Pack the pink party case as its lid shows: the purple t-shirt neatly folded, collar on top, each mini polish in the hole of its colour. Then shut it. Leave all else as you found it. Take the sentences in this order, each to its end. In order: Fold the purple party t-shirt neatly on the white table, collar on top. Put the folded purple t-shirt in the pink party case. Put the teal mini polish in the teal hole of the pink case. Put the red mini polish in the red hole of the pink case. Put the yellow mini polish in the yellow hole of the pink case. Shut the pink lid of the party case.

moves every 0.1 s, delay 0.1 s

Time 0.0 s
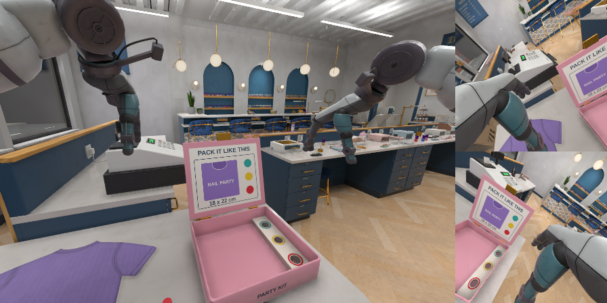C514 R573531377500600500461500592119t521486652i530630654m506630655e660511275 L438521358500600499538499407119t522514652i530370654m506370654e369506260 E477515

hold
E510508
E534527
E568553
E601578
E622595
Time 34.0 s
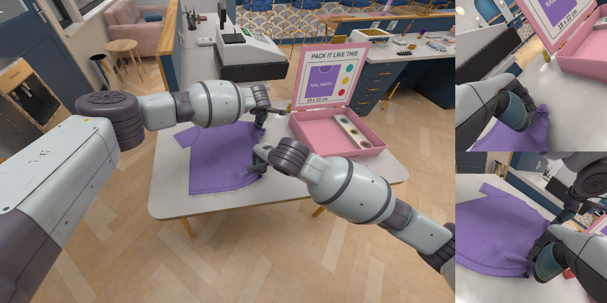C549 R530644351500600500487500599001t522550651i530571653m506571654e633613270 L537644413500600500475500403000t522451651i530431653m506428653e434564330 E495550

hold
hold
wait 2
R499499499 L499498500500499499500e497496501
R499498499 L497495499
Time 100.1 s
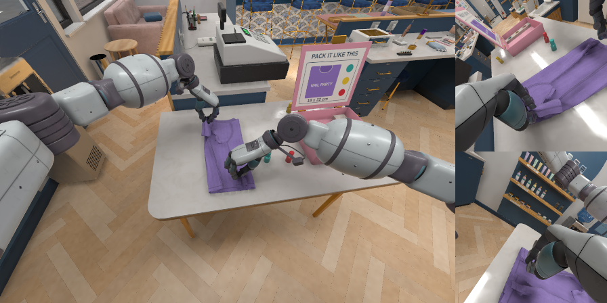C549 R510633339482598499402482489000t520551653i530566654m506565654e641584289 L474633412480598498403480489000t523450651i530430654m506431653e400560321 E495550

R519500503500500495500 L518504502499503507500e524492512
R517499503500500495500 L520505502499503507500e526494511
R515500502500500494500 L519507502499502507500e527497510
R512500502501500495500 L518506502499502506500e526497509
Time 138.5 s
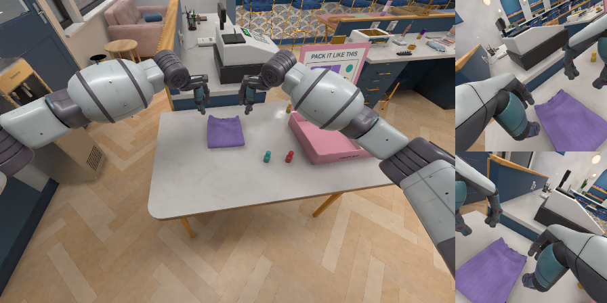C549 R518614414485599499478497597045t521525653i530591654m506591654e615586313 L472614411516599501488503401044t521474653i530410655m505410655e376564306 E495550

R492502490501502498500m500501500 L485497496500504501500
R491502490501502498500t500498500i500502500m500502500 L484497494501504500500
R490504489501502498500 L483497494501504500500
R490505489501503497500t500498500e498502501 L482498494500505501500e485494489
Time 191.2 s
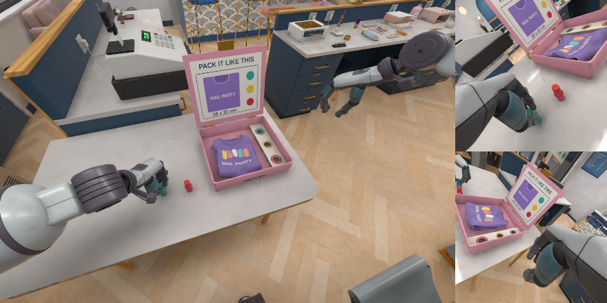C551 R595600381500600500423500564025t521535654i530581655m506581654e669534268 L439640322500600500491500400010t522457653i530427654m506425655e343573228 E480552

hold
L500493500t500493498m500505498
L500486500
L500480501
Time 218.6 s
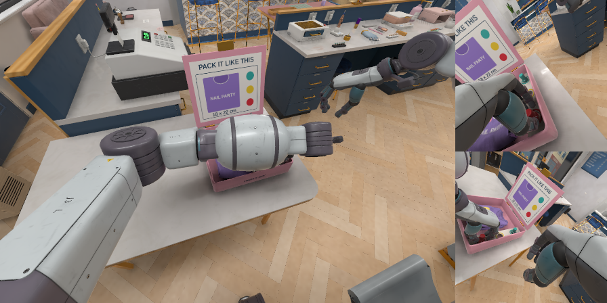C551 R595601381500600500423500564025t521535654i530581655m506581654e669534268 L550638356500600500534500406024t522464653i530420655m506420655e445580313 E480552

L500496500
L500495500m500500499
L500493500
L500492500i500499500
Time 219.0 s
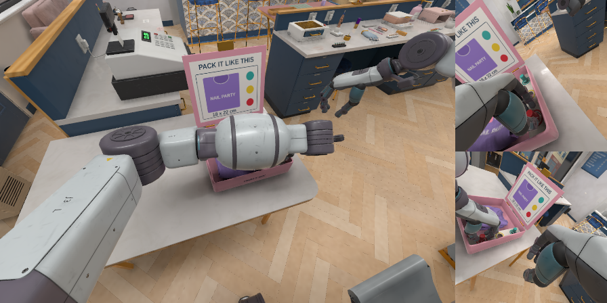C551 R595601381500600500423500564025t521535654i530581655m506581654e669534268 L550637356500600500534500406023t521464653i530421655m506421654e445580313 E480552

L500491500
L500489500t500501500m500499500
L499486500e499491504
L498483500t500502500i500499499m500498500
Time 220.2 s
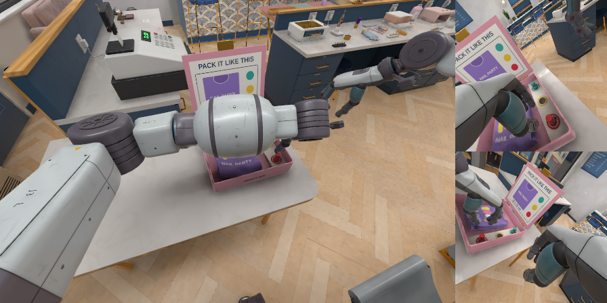C551 R595600381500600500423500564025t521535654i530581655m506581654e669534268 L537620355501600501522501402028t521466653i530418654m506417654e428571313 E480552

L456495492499509498500e444495485
L454495492500509498500t500502500i500498500m500499500e442495481
L453496492500509498500e442494477
L453498493499510498500t500501500m500499500e443495474
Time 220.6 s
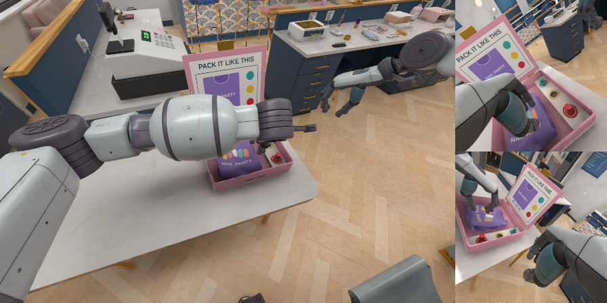C551 R595600381500600500423500564025t521535654i530581655m506581654e669534268 L521618352504600501511501401030t521468653i530417654m506417654e405569306 E480552

L453498494499510499500e445494471
L453500495499510498500e446494468
L451501496499511498500e446492463
L448501497499511498500e446492459
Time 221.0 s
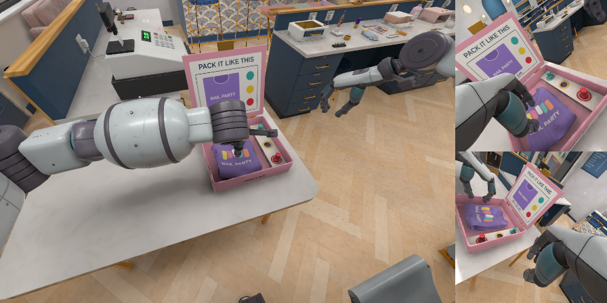C551 R595600381500600500423500564025t521535654i530581655m506581654e669534268 L502618349506600500497500400032t521468653i530416654m506416654e382566293 E480552

L446499498499511498500e447490456
L445500499499510497500e451489454
L446500501499511497500e455487453
L447499503499511498500t500501500m500499500e461486455
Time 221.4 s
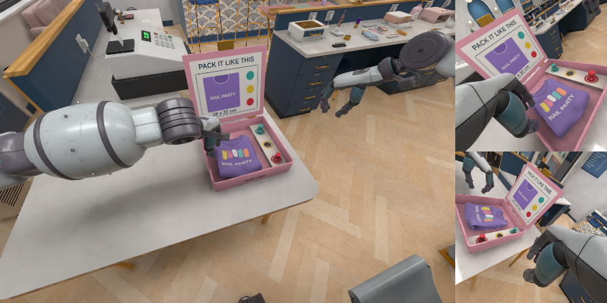C551 R595600381500600500423500564025t521535654i530581655m506581654e670534268 L478618348509600498479500402032t521468653i530416654m506416654e362561275 E480552

L449500505499511498500e468487459
L454500508499510498500e474488465
L459500511499510497500e480488472
L466500513499511497500
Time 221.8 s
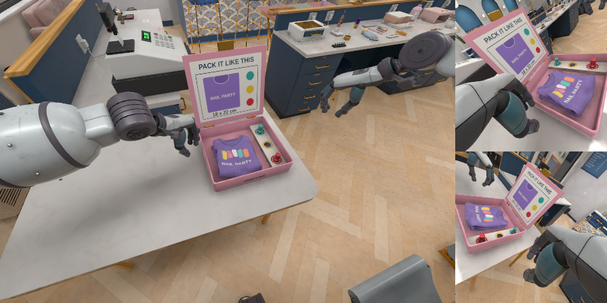C551 R595600381500600500423500564025t521535654i530581655m506581654e670534268 L461618351511599496466500406033t521469653i530416654m506415654e351557260 E480552

L471500517499511498500
L475501522500511498500
L477502526500511498500
L477504529500511498500
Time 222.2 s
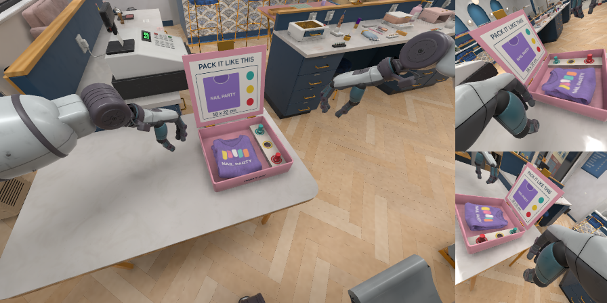C551 R595600381500600500423500564025t521535654i530581655m506581654e669534268 L449618358513599493452501412033t521469653i530416654m506415654e350554258 E480552

L477504532500511499500e507501512
L477505533500511499500e510504515
L479505533500511499500e512507517
L481507531500510499500e514511519
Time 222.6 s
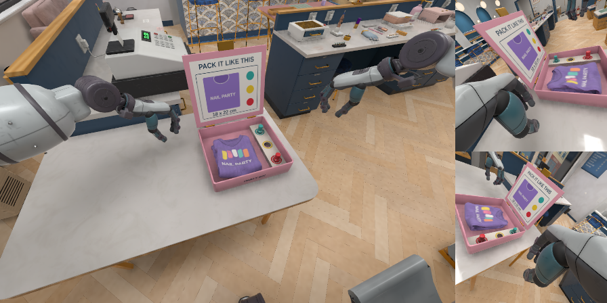C551 R595601381500600500423500564025t521535654i530581655m506581654e669534268 L440620371515598491438502421033t521469653i530416654m506415654e354557264 E480552

L484507530500510499500e515511520
L487506527500510499500e516510520
L490505524501509499500e516509520
L493504522501507499500e516507518
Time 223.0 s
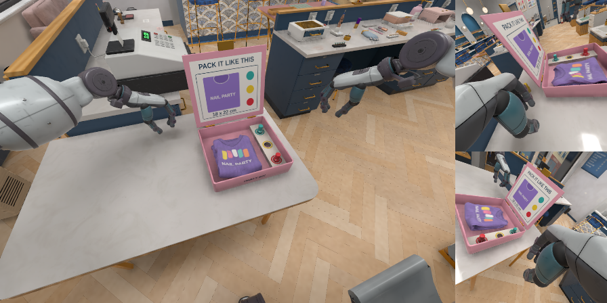C551 R595600381500600500423500564025t521535654i530581655m506581654e670534268 L434623382515598488428503431033t521469653i530416654m506415654e360561272 E480552

L497505521500505500500e516505518
L501505520500504500500e517504519
L504507519500504500500
L506505519500503500500
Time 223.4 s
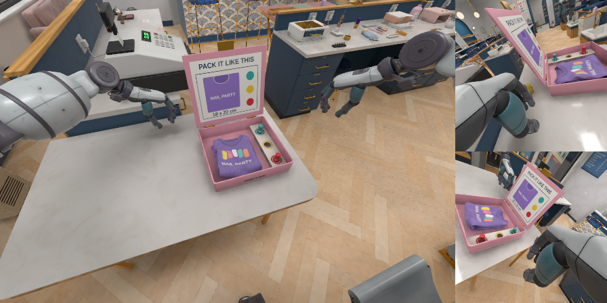C551 R595600381500600500423500564025t521535654i530581655m506581654e669534268 L433625391516598487422504437033t521469653i530416654m506415654e367563279 E480552

L509506518500503500500
L511505518500503500500
L512505517500503500500
L513505516500503500500
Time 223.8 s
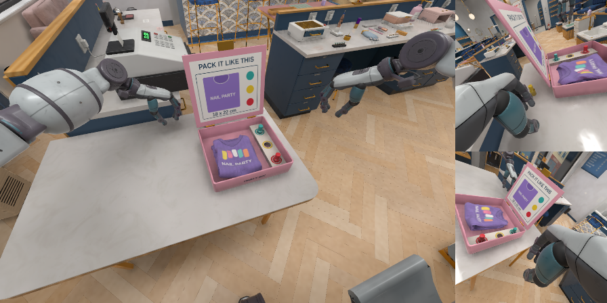C551 R595600381500600500423500564025t521535654i530581655m506581654e669534268 L437627399516598486420504441033t521469653i530416654m506415654e375565287 E480552

L513505516501503500500
L514504515501503500500
L514504513500503500500e519499515
L514504512500502500500e518498514
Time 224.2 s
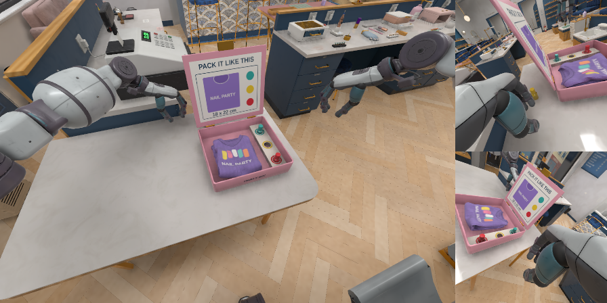C551 R595600381500600500423500564025t521535654i530581655m506581654e669534268 L443629404516598485417505444033t521469653i530416654m506415654e384566294 E480552

L514503511500502500500
L511503508
hold
hold
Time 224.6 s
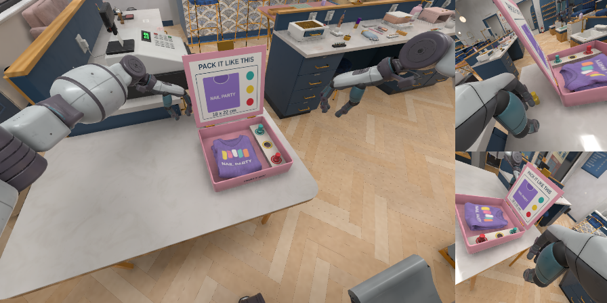C551 R595601381500600500423500564025t521535654i530581655m506581654e669534268 L447631408516598485416505446033t521469653i530416654m506415654e389566298 E480552

hold
L500500499501501500500
hold
L501500500500500500500
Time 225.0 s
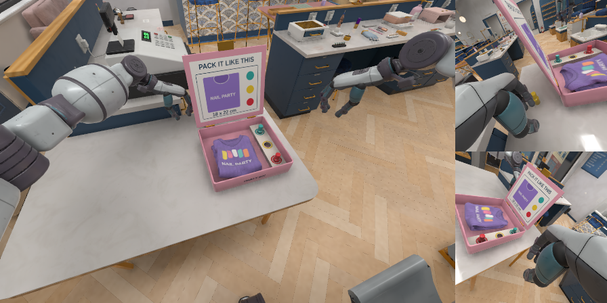C551 R595600381500600500423500564025t521535654i530581655m506581654e670534268 L447631408515598485416505447033t521469653i530416654m506415654e389566298 E480552

hold
hold
L503500501
L507500502
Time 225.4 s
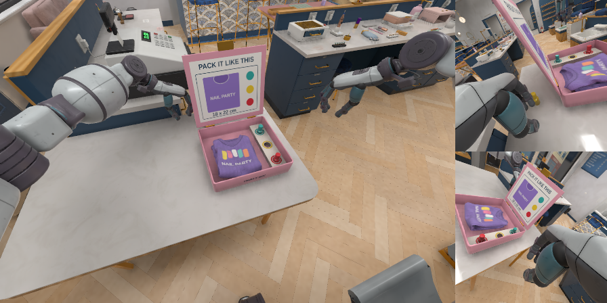C551 R595600381500600500423500564025t521535654i530581655m506581654e669534268 L447631408515598485416505446033t521469653i530416654m506415654e389566298 E480552

L511500504
L512501504
L514501504
L515501505
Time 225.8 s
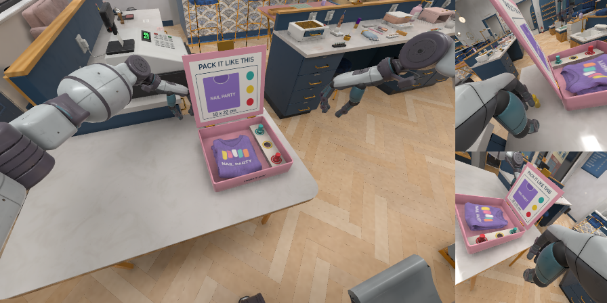C551 R595601381500600500423500564025t521535654i530581655m506581654e669534268 L451631409515598485416505446033t521469653i530416654m506415654e392567300 E480552

L516500505
L516500505
L516500505e510497507
L516500506e510496507
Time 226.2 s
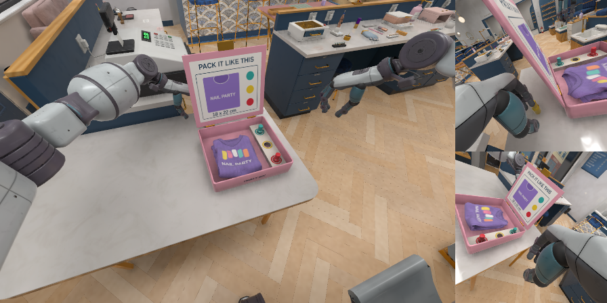C551 R595600381500600500423500564025t521535654i530581655m506581654e669534268 L458631411515598485416505446033t521469653i530416654m506415654e397567302 E480552

L515500505
L516501504
L515500504
L513500504
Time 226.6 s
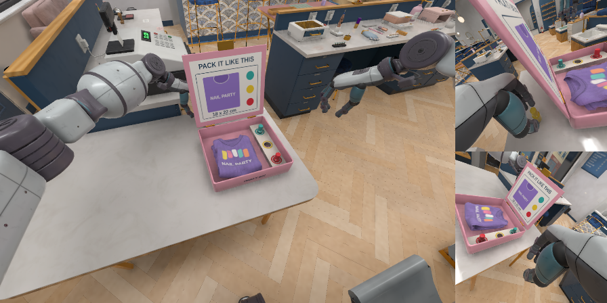C551 R595600381500600500423500564025t521535654i530581655m506581654e669534268 L464631413515598485416505446033t521469653i530416654m506415654e401566305 E480552

L511501503
L509500503
L505500502
hold
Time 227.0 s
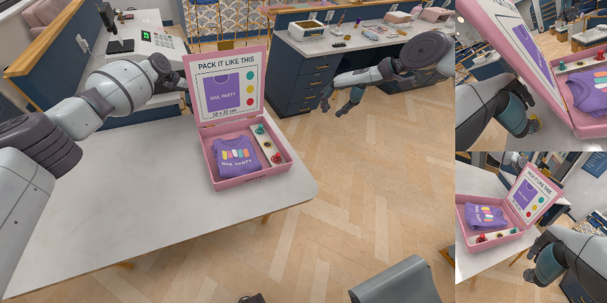C551 R595600381500600500423500564025t521535654i530581655m506581654e669534268 L469631414515598485416505446033t521469653i530416654m506415654e404566306 E480552

hold
hold
L500503500
L500505500
L500507500
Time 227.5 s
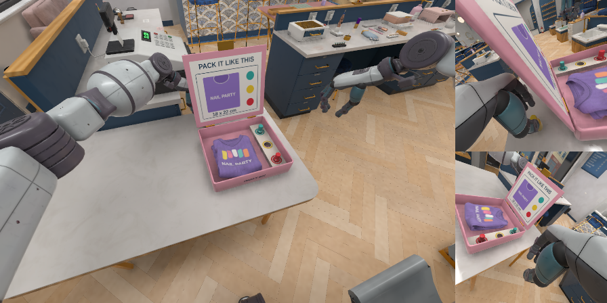C551 R595600381500600500423500564025t521535654i530581655m506581654e669534268 L469632414515598485416505446033t521469653i530416654m506415654e404567306 E480552

L500507500t500499500m500501500
L500509500t500497500
L500509500t500499500
L500509500t500498500
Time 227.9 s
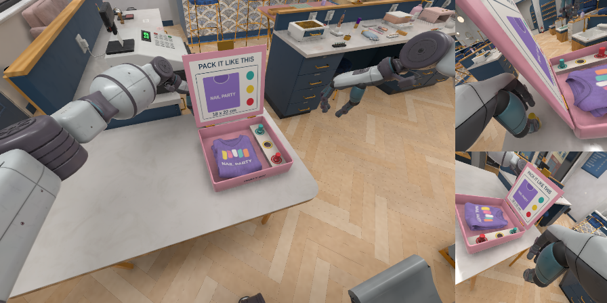C551 R595600381500600500423500564025t521535654i530581655m506581654e669534268 L469635414516598485416505446031t521467653i530416654m506416654e405568306 E480552

L501509500t500495499i500503500m500501500
L501509500t500501500i500499500m500499500
L500508500t500498500i500501500m500501500
L499507500t500503500
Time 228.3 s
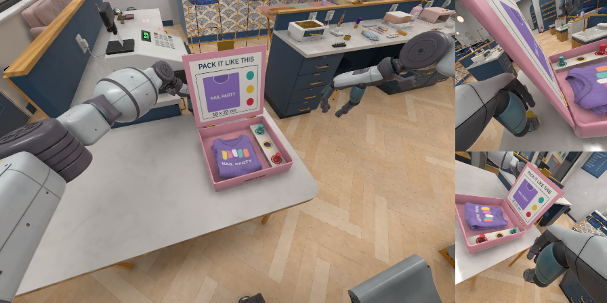C551 R595600381500600500423500564025t521535654i530581655m506581654e669534268 L469639414516598485416505446029t521466653i530416654m506416654e406570306 E480552

L499506500t500502500e502499501
hold
hold
hold
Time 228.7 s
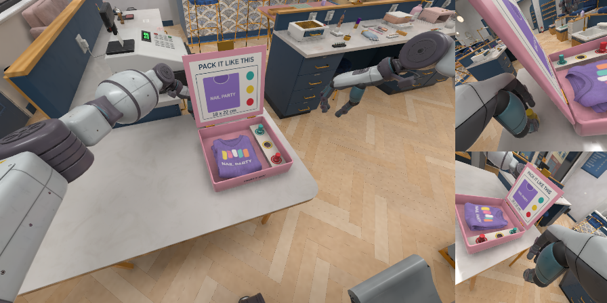C551 R595601381500600500423500564025t521535654i530581655m506581654e669534268 L469640415516598485416505446030t521467653i530417654m506417654e407570306 E480552

L500501500
hold
Lt500498500i500502500m500503500
Lt500496500i500503500m500504500
Li500503500m500504500
Lt500497500i500503500m500504500
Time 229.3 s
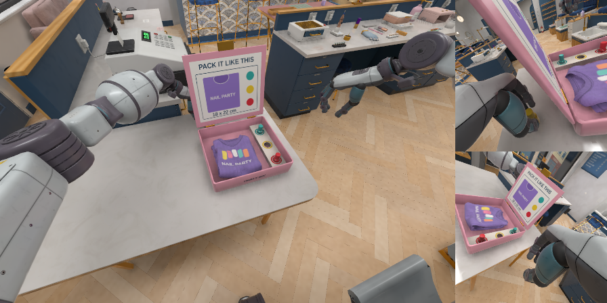C551 R595601381500600500423500564025t521535654i530581655m506581654e669534268 L469641415516598485416505446025t521465653i530419654m506420654e407571306 E480552

Lt500497500i500503500m500504500
Li500503500m500504500
Lt500497500i500503500m500504500
Lt500497500i500503500m500504500
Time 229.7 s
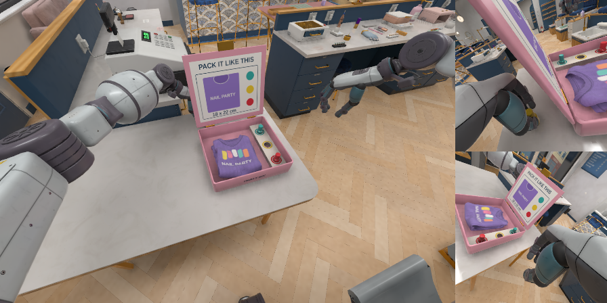C551 R595601381500600500423500564025t521535654i530581655m506581654e669534268 L469641415516598485416505446018t521462653i530423654m506424654e407571306 E480552

Lt500497500i500504500m500505500
Lt500502500m500499500
Li500504500
Li500504500
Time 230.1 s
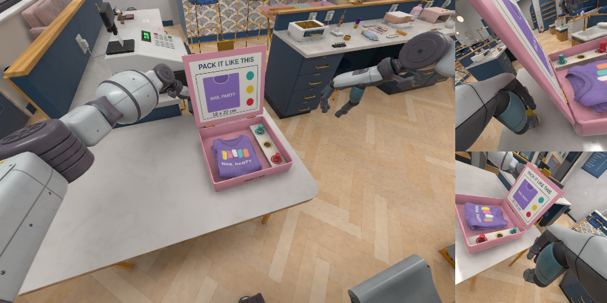C551 R595601381500600500423500564025t521535654i530581655m506581654e669534268 L469641415516598485416505446016t522462653i530427654m506425655e407571306 E480552

Li500504500
Li500504500
Li500504500
Lt500499500i499500500
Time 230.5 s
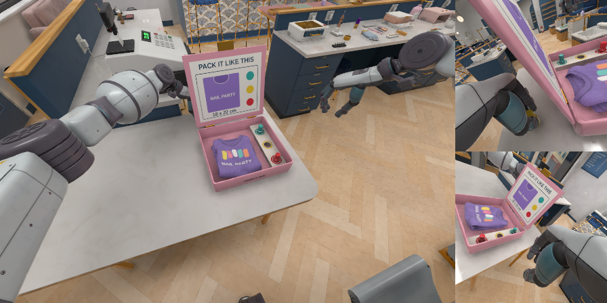C551 R595601381500600500423500564025t521535654i530581655m506581654e669534268 L469641415516598485416505446015t521463653i530430655m506425654e407571306 E480552

Lt500495499i500501499m500501499
Lt500496499
Lm500502500
Lt500498500i500501500
